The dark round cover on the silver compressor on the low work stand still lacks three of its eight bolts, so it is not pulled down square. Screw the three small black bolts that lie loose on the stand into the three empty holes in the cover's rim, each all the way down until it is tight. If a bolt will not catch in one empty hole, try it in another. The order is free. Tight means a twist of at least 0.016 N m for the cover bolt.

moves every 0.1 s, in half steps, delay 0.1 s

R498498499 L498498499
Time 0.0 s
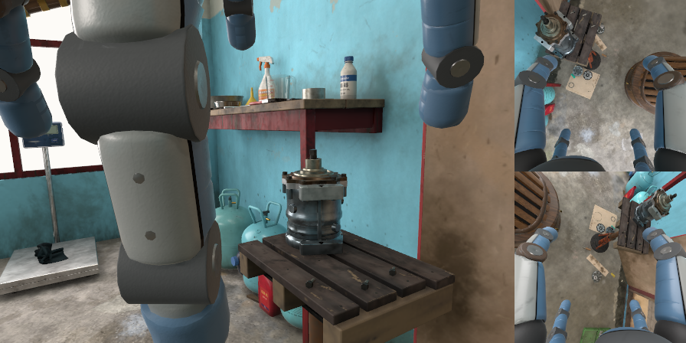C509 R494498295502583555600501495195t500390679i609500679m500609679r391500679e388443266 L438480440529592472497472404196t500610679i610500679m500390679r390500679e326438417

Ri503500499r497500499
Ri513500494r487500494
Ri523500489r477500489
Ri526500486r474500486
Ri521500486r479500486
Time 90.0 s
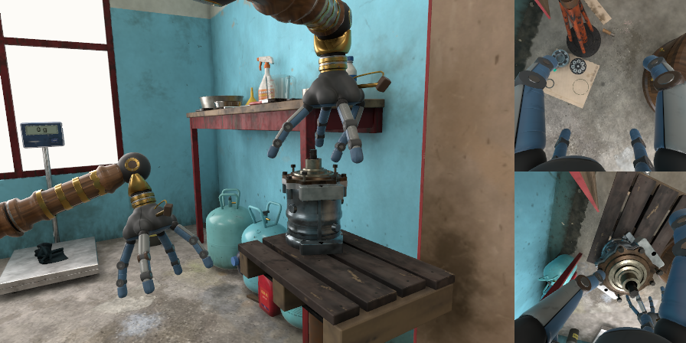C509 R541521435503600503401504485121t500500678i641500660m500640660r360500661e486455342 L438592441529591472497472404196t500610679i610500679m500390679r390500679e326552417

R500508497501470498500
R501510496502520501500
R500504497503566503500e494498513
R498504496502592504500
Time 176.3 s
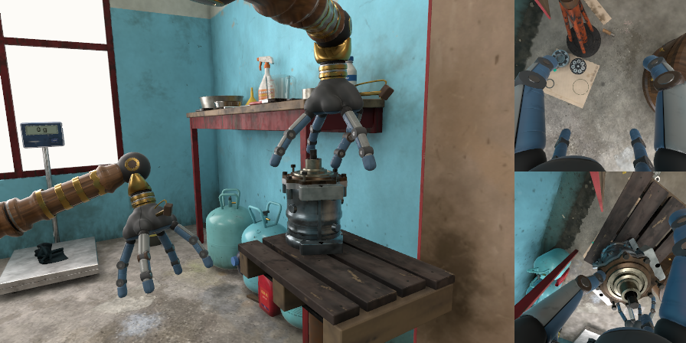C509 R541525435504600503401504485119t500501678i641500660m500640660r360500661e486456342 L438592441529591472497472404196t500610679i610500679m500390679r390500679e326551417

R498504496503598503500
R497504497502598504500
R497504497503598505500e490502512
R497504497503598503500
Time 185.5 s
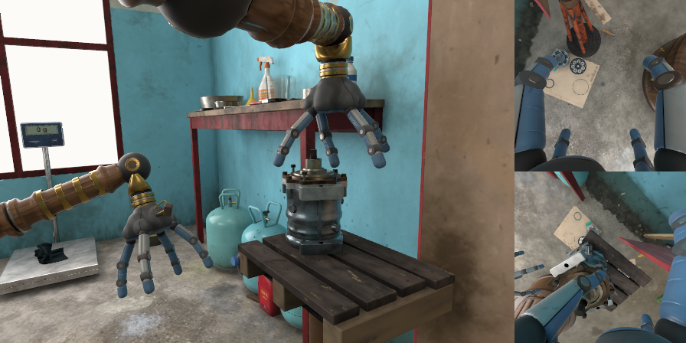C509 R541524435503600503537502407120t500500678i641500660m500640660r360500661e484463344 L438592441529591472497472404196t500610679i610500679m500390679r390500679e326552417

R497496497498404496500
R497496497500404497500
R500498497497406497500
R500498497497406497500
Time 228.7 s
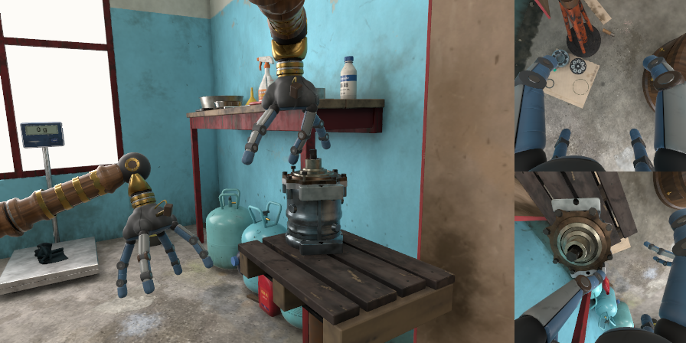C509 R517522440501600502429499571121t500500678i641500660m500640660r360500661e490453337 L438592441529591472497472404196t500610679i610500679m500390679r390500679e326551417

R500498497498406496500e497492503
R498500496500406497500
R500496497500408497500
R500498497500410497500e499496504
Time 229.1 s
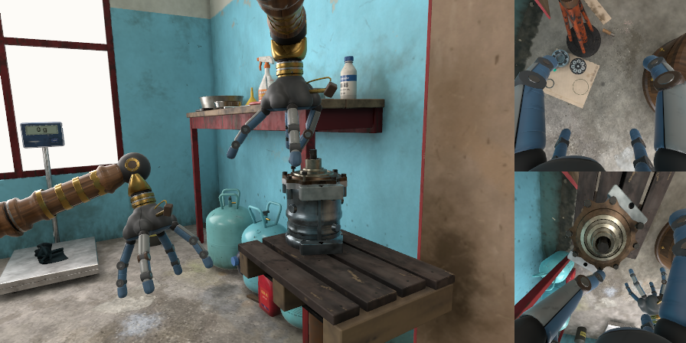C509 R517522440502600503400502497121t500500678i641500660m500640660r360500661e490452337 L438592441529591472497472404196t500610679i610500679m500390679r390500679e326551417

R498498499500410497500
R500500497500426497500
R500508497498464499500
R500510497500510500500
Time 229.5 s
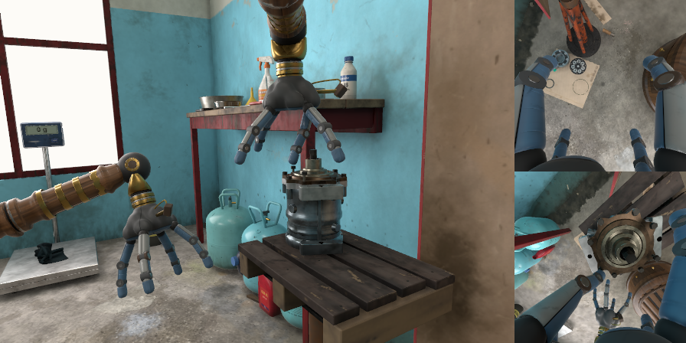C509 R517522440502600503419503441121t500500678i641500660m500640660r360500661e491451336 L438592441529591472497472404196t500610679i610500679m500390679r390500679e326552417

R498506499502554501500
R497504497500584503500e493506505
R497504497502594504500
R497504497503594503500e499504504
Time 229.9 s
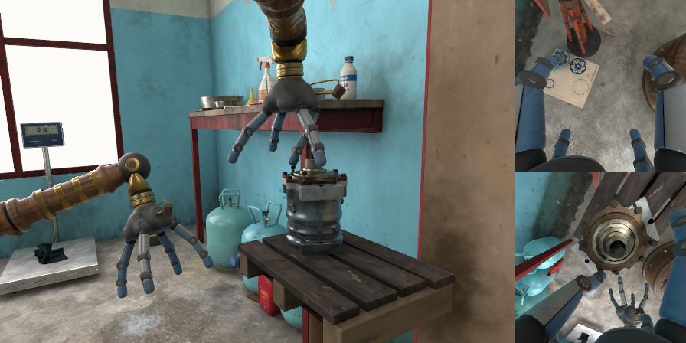C509 R518523440502600503402503481119t500501678i641500660m500640660r360500661e490452337 L438592441529591472497472404196t500610679i610500679m500390679r390500679e326551417

R497504497502594504500
R498504496502596504500
R498504496500596503500e495508503
R497504497500596503500
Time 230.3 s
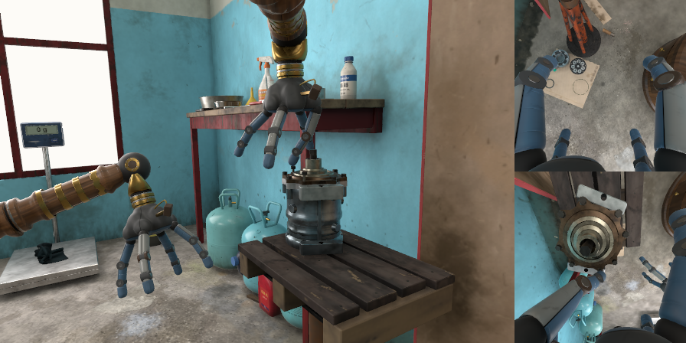C509 R518523440502600503414500550119t500502677i641500660m500640660r360500661e490453337 L438592441529591472497472404196t500610679i610500679m500390679r390500679e326552417

R497504497502598504500
R497504497503598503500e498510506
R497504497502596504500
R497504497502596504500e496506505
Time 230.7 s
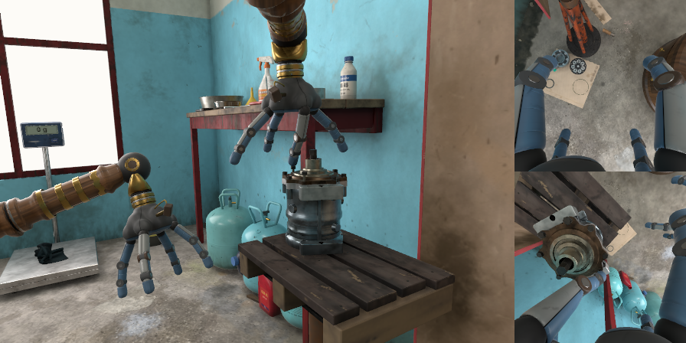C509 R518523440502600503470498595118t500502677i641500660m500640660r360500661e490454337 L438592441529591472497472404196t500610679i610500679m500390679r390500679e326551417

R497504497500598503500
R497504497502598501500
R498504499503596503500e497508503
R498504499502596504500
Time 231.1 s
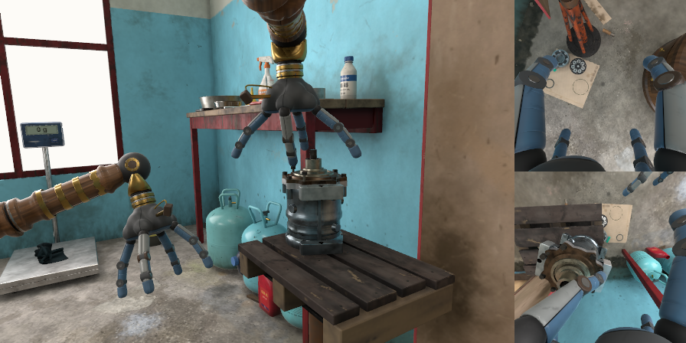C509 R518523440502600503541497591118t500503677i641500660m500640660r360500661e490455337 L438592441529591472497472404196t500610679i610500679m500390679r390500679e326552417

R498504499502596504500
R497504497503592503500e500500503
R497502497502590501500
R498502499502592504500e496500505
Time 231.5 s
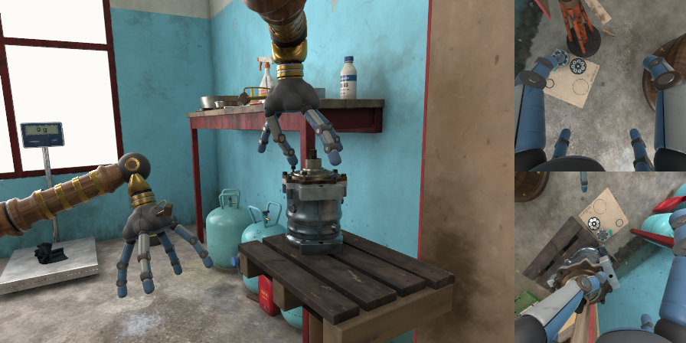C509 R518523440502600503587497550117t500503677i641500660m500640660r360500661e490456337 L438592441529591472497472404196t500610679i610500679m500390679r390500679e326551417

R498502499502596504500
R498502496503596503500
R497502497503596503500
R497502497502598504500e496506505
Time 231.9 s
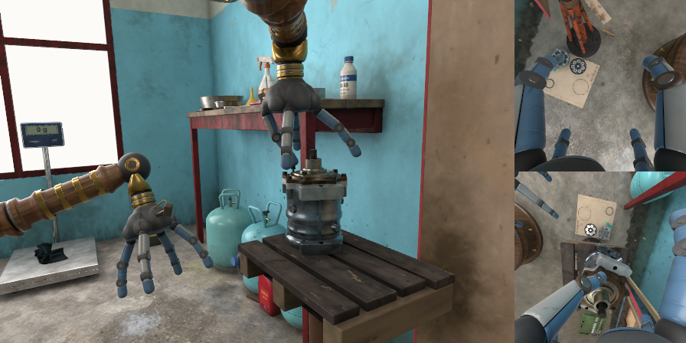C509 R518523440502600503596499472117t500504677i641500660m500640660r360500661e490456337 L438592441529591472497472404196t500610679i610500679m500390679r390500679e326551417

R497502497502598504500
R497502497502596501500
R497502497502570501500
R497502497502532501500
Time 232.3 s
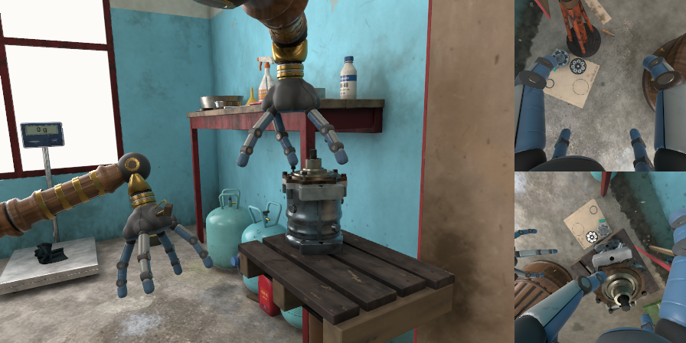C509 R518523440502600503555501416117t500503677i641500660m500640660r360500661e489458337 L438592441529591472497472404196t500610679i610500679m500390679r390500679e326552417

hold
hold
R498496499
R498490499500494500500
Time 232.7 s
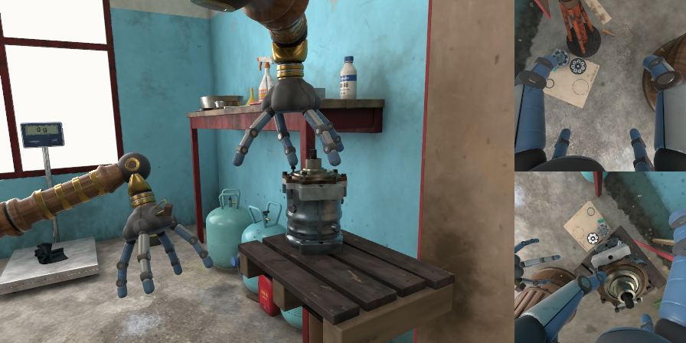C509 R518523440502600503549502413117t500503677i641500660m500640660r360500661e489459337 L438592441529591472497472404196t500610679i610500679m500390679r390500679e326552417

R497490497498460499500e498486506
R497492497497424497500e496486505
R500494497500408497500e499492507
R500500497498404499500
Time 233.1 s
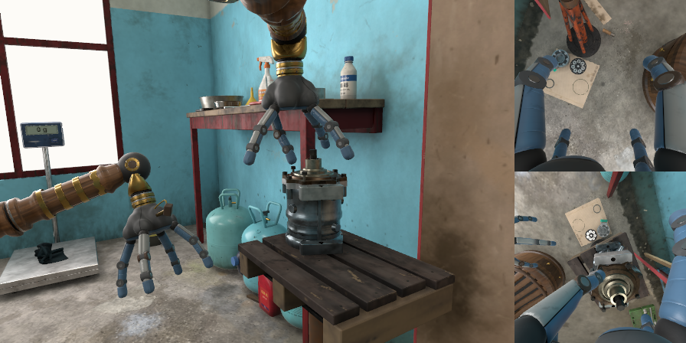C509 R517522440502600502578500438120t500500678i641500660m500640660r360500661e490456337 L438592441529591472497472404196t500610679i610500679m500390679r390500679e326551417

R500498497500404497500
R498498499500406497500e499492504
R500498497498406496500
R500496497498404496500
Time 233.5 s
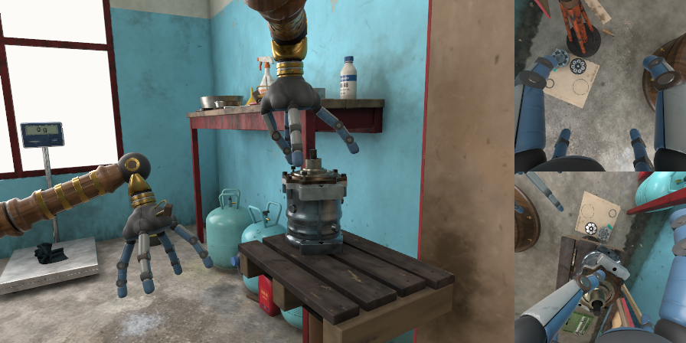C509 R518522440502600503600498506121t500500678i641500660m500640660r360500661e490455337 L438592441529591472497472404196t500610679i610500679m500390679r390500679e326552417

R497498497498404499500e496496507
R500498497498406499500
R500498497498406496500
R500498497498406496500e498492506
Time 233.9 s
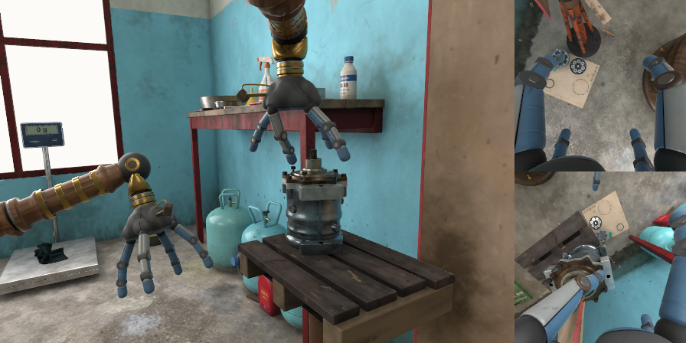C509 R518522440502600503570497572121t500500678i641500660m500640660r360500661e490454337 L438592441529591472497472404196t500610679i610500679m500390679r390500679e326551417

R498498499497406497500
R500498497498406499500
R498498499500404497500e499498504
R500498497500404497500
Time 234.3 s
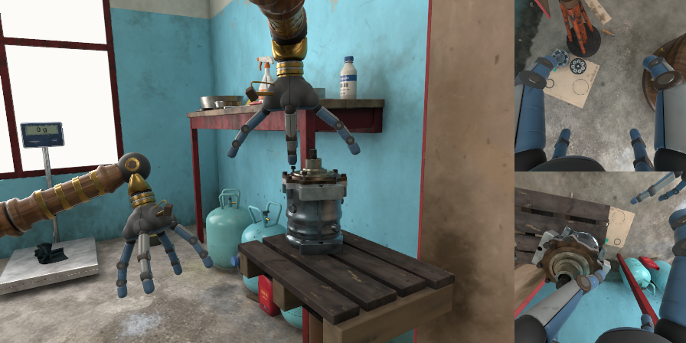C509 R517522440501600503504497600121t500500678i641500660m500640660r360500661e490453337 L438592441529591472497472404196t500610679i610500679m500390679r390500679e326551417

R498496499498406496500
R500498497498406496500e497494510
R498498499497406497500
R500498497498406499500
